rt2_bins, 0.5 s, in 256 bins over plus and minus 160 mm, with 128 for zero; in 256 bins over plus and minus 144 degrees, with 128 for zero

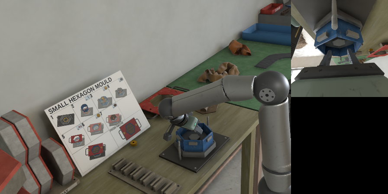R -29 -370 898, -65 0 -76, 0 -100 0, 52. Base. Camera 895 287 1660, -63 -62 -46, -65 75 -11

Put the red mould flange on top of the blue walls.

0 128 128 163 128 128 128 135 128 128 128
